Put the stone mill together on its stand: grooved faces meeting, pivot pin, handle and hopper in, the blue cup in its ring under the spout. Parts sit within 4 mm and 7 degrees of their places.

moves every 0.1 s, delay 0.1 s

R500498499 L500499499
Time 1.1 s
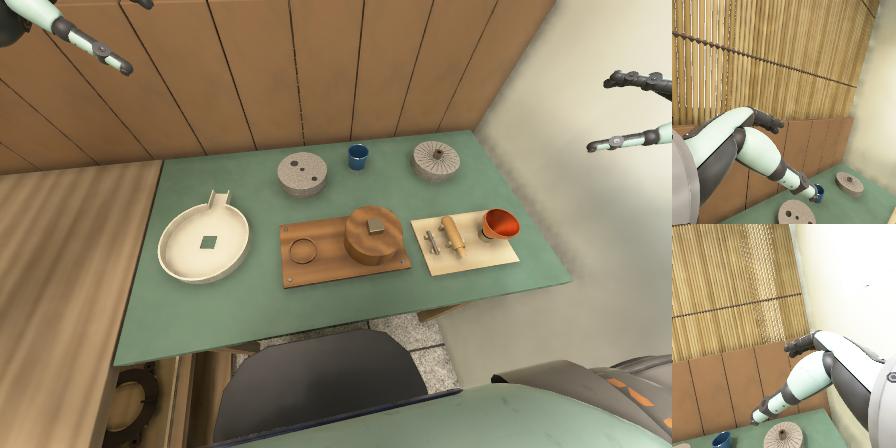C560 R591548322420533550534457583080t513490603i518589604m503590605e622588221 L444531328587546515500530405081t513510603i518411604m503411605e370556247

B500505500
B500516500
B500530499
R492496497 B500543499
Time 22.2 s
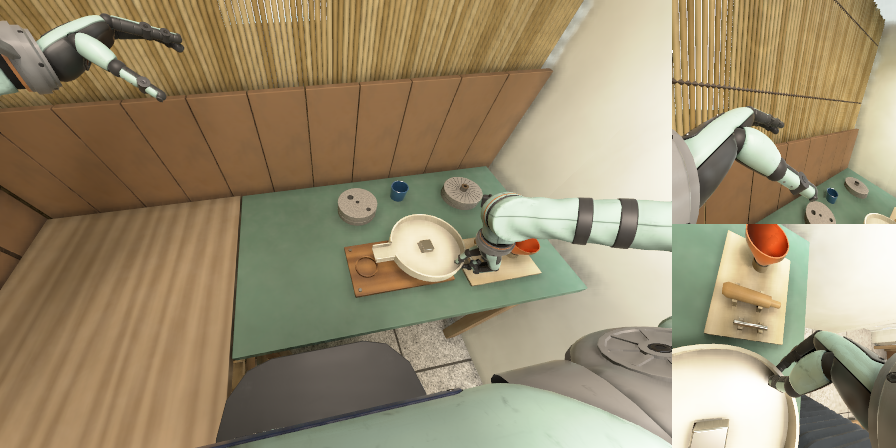C554 R578633316457588520578548460002t513528604i514549604m505537554e626547275 L442535341587547515500530405081t513510603i518411604m503411605e370557256

Ri499503501m500500504
Rm500501505
Rm500501503
Rm500500502
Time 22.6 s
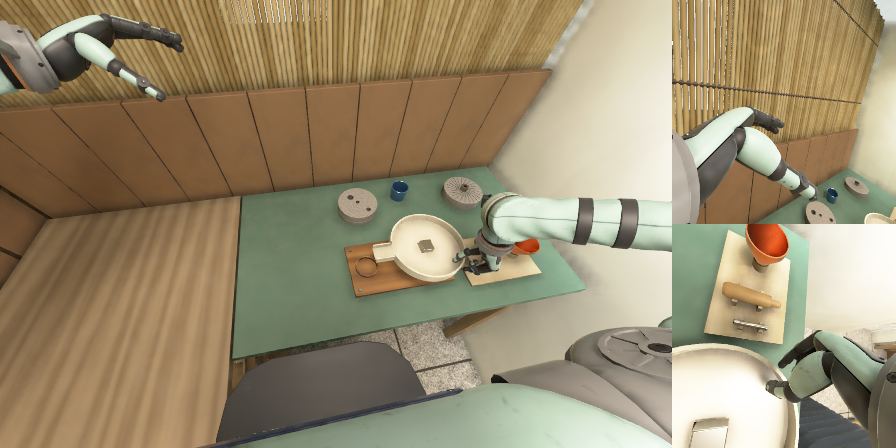C554 R578633316457588520578548460012t513522604i513558605m505536560e626547275 L442535341587547515500530405081t513510603i518411604m503411605e370557256

Rm500500501
R500496499
R501493498
R503488497
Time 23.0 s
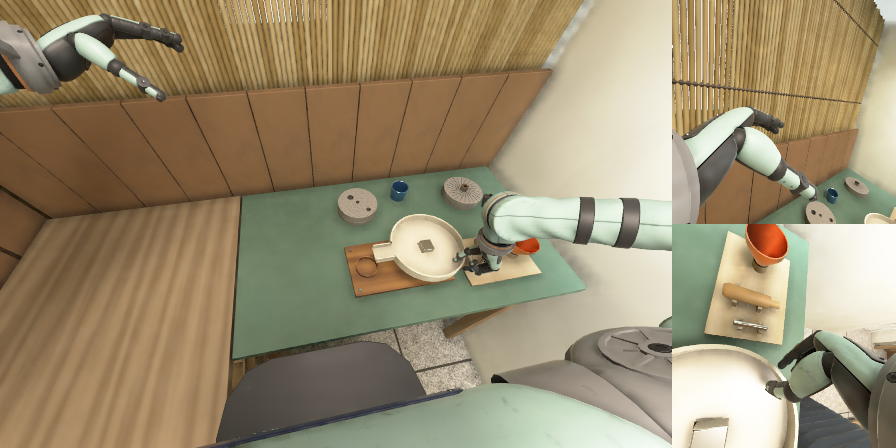C554 R578632316457588520578548460012t513522604i513557605m505536562e626547275 L442535341587547515500530405081t513510603i518411604m503411605e370557256

R504482497
R503482498
R503486498
R502491498
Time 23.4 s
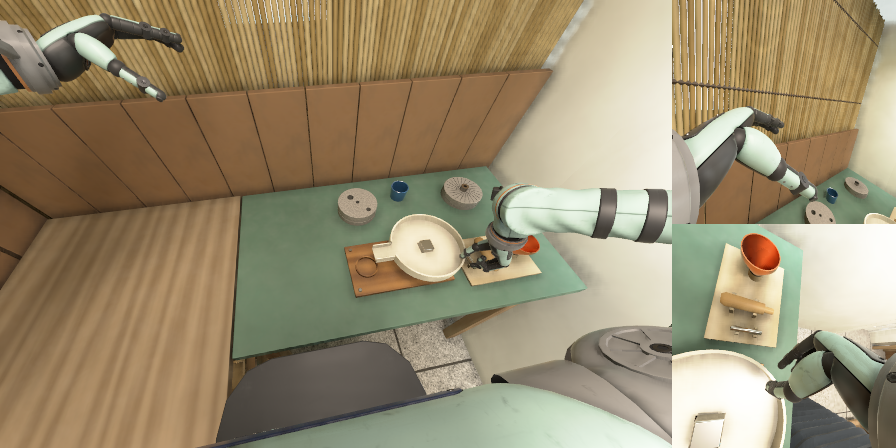C554 R579626315457588520578548460012t513522604i513557605m505536562e627542273 L442535341587547515500530405081t513510603i518411604m503411605e370557256

hold
hold
hold
hold
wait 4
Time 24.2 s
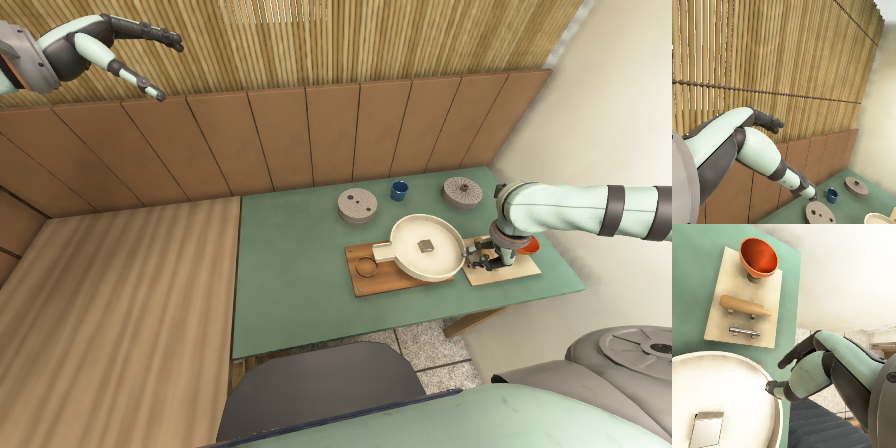C554 R580625315457588520578548460012t513522604i513557605m505536562e627540272 L442535341587547515500530405081t513510603i518411604m503411605e370557256

hold
Rt500499500i500501500
Rt499493502i499509502
Rt499481502i499521501
Rt500474500i500527499
Rt500475497i501523496
Ri501513497
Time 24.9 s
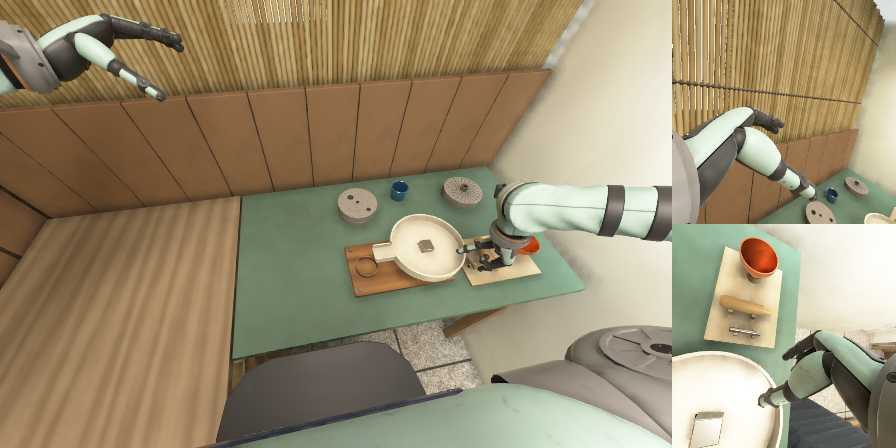C554 R580625315457588520578548460044t512501606i512580606m505536562e627540272 L442535341587547515500530405081t513510603i518411604m503411605e370557256

hold
hold
hold
Rt501508500i500495502 L501506497502500502500
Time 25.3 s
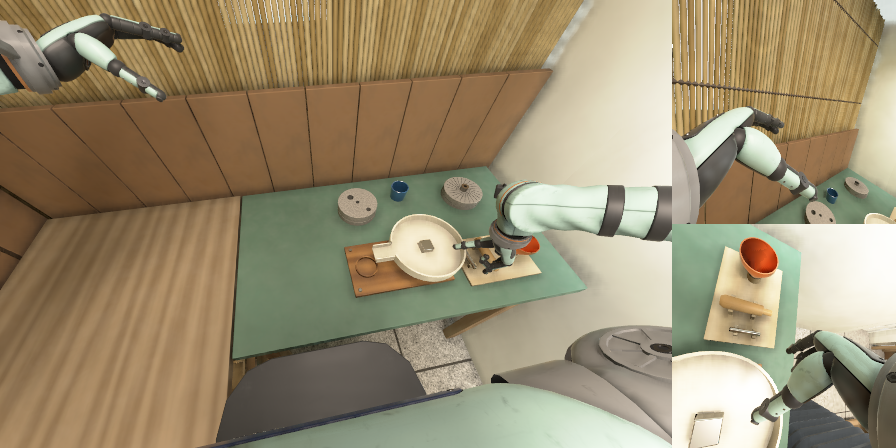C554 R580625315457588520578548460060t512490603i513589604m505536562e627540272 L442535341587547515500530405081t513510603i518411604m503411605e370557256

Rt501513496i500490499 L503515496503501503500
Rt500516489i500489496 L504527494505503506500
Rt500513487i500489489 L505537492507504508500
Rt500510491i500489488 L506542491508504509500
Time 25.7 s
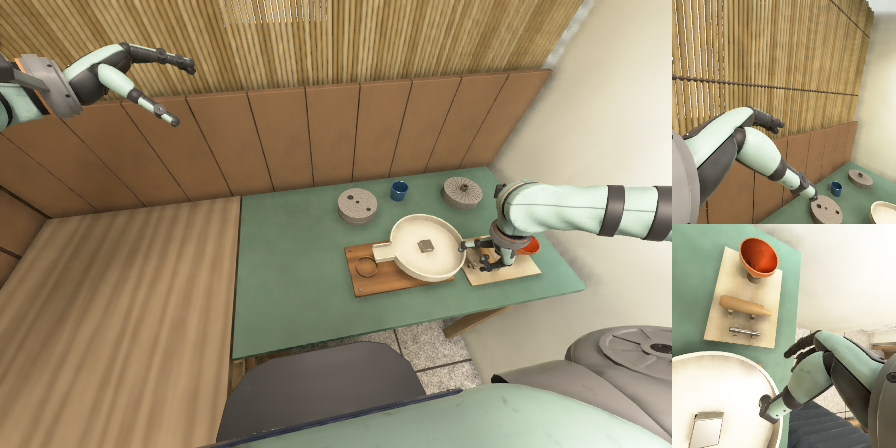C554 R580625315457588520578548460039t513505597i513577602m505536562e627540272 L443545339584552515495536407081t513510603i518411604m503411605e370561254

Rt500504496i500490491 L507545491509504510500
Rt500503499i500497496 L507546490509505510500
Ri500498499 L507547490508505511500
L507547491508504511500
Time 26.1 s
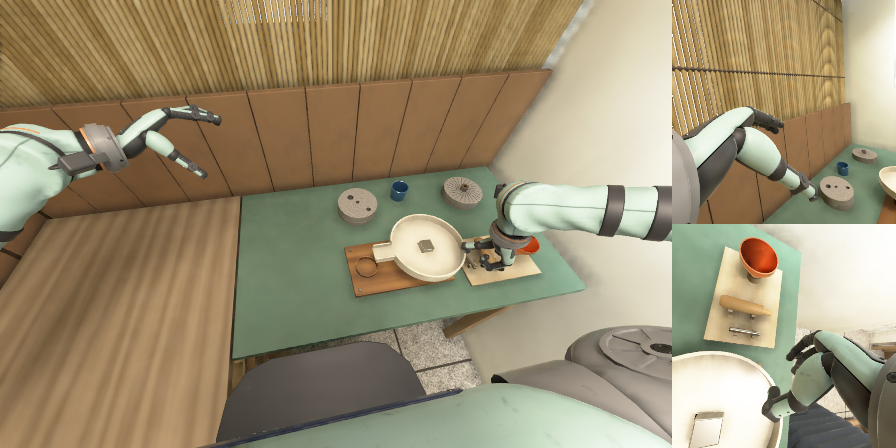C554 R580625315457588520578548460027t513512591i513567592m505536562e627540272 L446566335577562518483546413081t513510603i518411604m503411605e372574249

L507546491509504510500
L507546490509505510500
L506546490508505510500
L506546490508505510500
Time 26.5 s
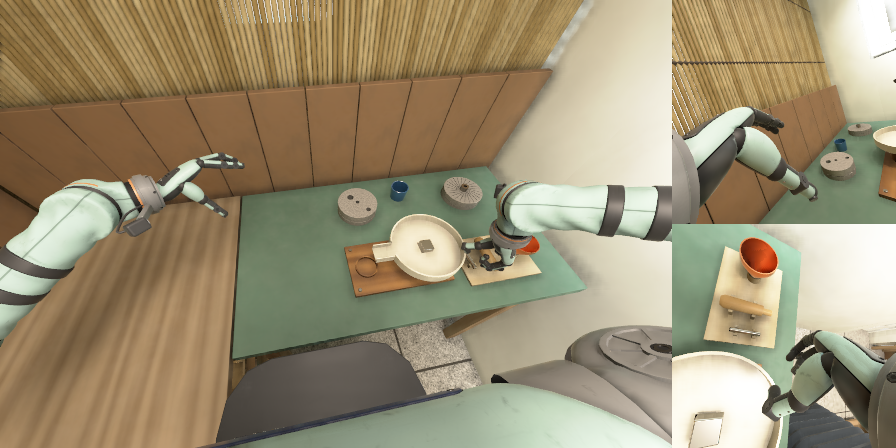C554 R580625315457588520578548460026t513512591i513566592m505536562e627540272 L449588332568570522469554422081t513510603i518411604m503411605e375586244

L507546490508504511500
L507546491509504511500
L507547490509505510500e517526486
L506547490508504510500e518525486
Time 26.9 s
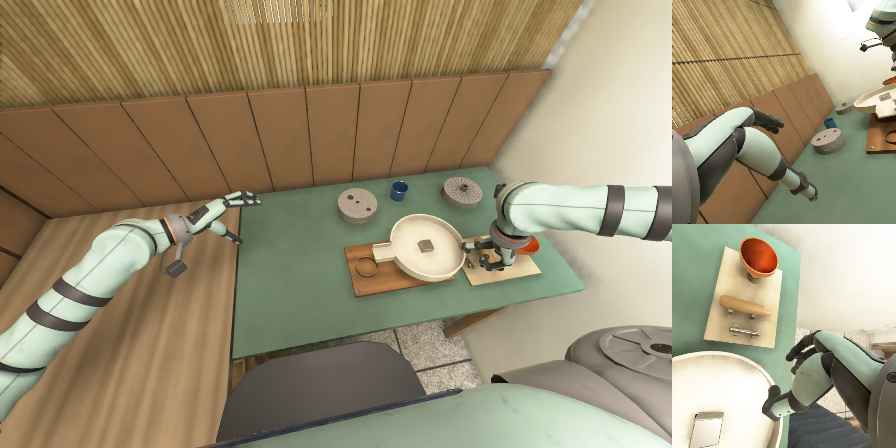C554 R580625315457588520578548460026t513512591i513566592m505536562e627540272 L452610328558577528455558432081t513510603i518411604m503411605e381597238

L506546490508504511500e518522487
L506544491508504510500e518519488
L506541491508504509500
R500499499 L504530493506503507500
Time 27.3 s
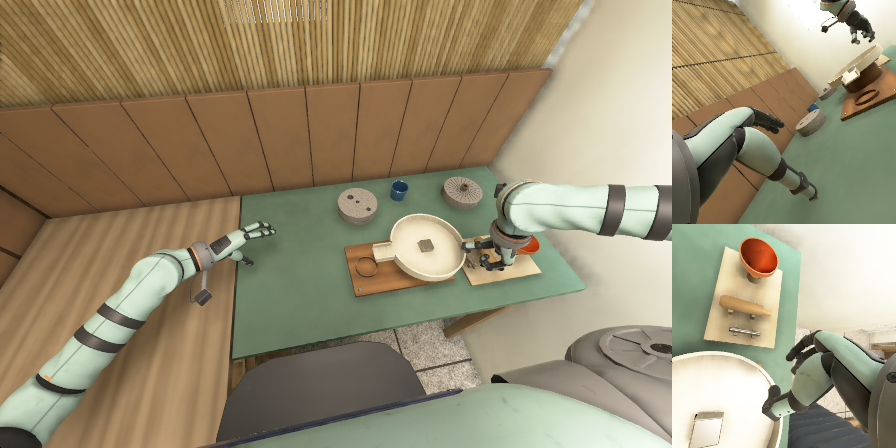C554 R580624315457588520578548460026t513512591i513566592m505536562e627540272 L454631325548581534443559443081t513510603i518411604m503411605e389608232

L502519495504502505500
L501509497
hold
hold
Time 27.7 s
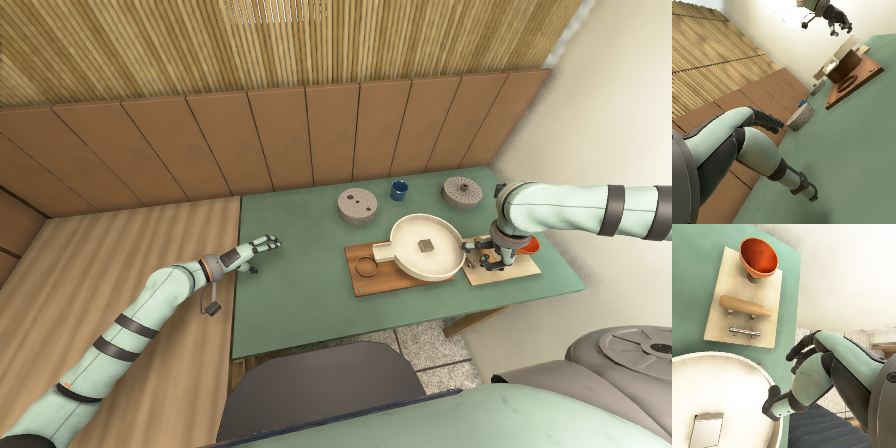C554 R580625315457588520578548460026t513512591i513566592m505536562e627540272 L455639323544582537438558447081t513510603i518411604m503411605e394612229

hold
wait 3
L499497499
hold
hold
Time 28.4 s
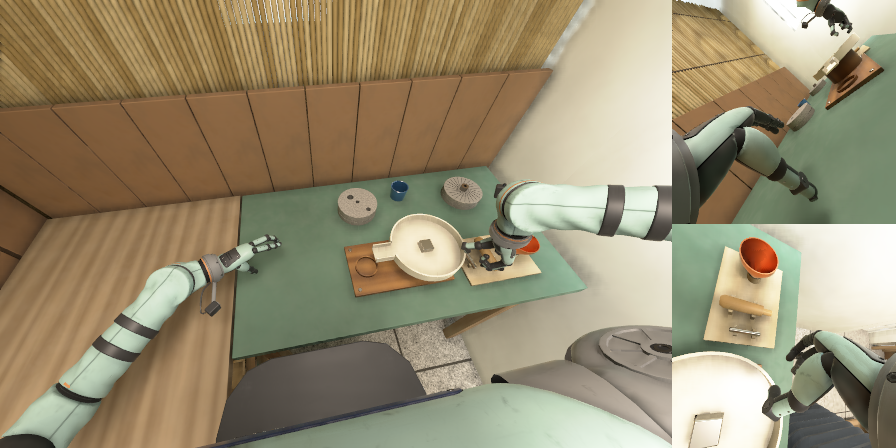C554 R580625315457588520578548460026t513512591i513566592m505536562e627540272 L455638323544582537438558447081t513510603i518411604m503411605e393611229

hold
R500498502501501500500
R499496513504504501500
R496492533509510502500
R494487555515518505500
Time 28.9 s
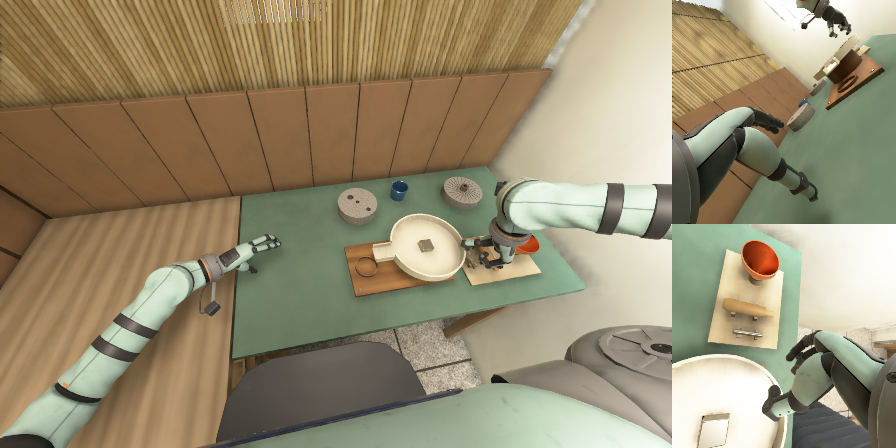C554 R580624318457587524576549459026t513512591i513566592m505536562e627541273 L455638323544582537438558447081t513510603i518411604m503411605e393611229

R493478575521526509500e494523517 Le500500499
R494467589525533514500e493530518
R499456595526541520500e489532521
R509450593524549528500e484535524
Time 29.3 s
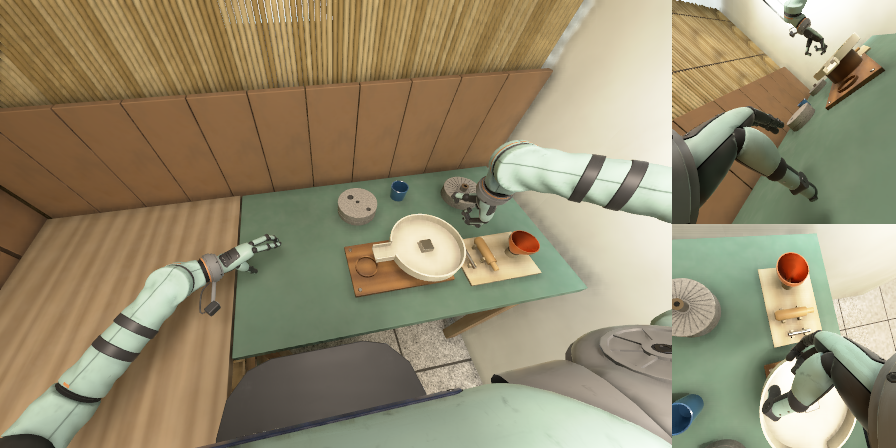C554 R577614351463569562551571451026t513512591i513566592m505536562e624550280 L455638323544582537438558447081t513510603i518411604m503411605e393611229

R522451585521554536500e481537522
R536462571517558542500e478539520
R547482554510559547500e475540518
R551508536503557549500e473539514
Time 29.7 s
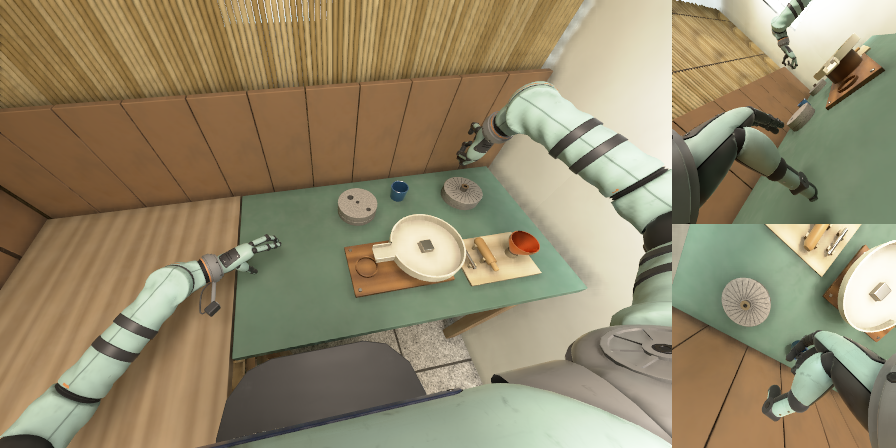C554 R588594391503536593469589466026t513512591i513566592m505536562e615566291 L455638323544582537438558447081t513510603i518411604m503411605e393611229

R548533519497554549500e473537511
R537553505492550548500e473534508
R522565495489544544500e474530506
R508566488487536537500e476525503
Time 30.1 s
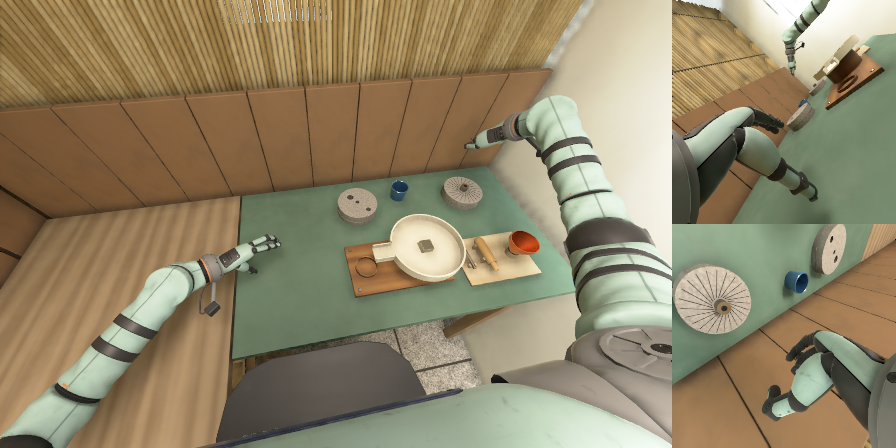C554 R609608401539560570409537518026t513512591i513566592m505536562e603581297 L455638323544582537438558447081t513510603i518411604m503411605e393611228

R498558485488527529500e480519502
R494543486490519520500e486513501
R494524490494511511500
R497509495498504504500
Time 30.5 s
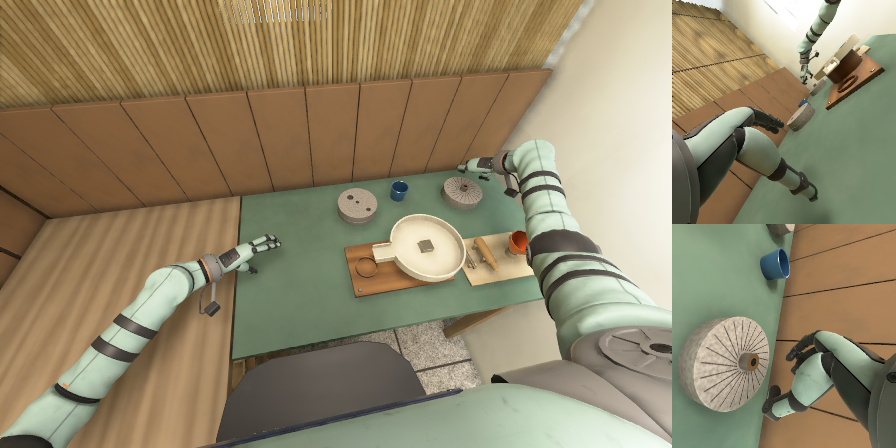C554 R610634395529586541416502554026t513512591i513566592m505536562e595590298 L455638323544582537438558447081t513510603i518411604m503411605e393611228

hold
R499498499500500500500
R499498499
hold
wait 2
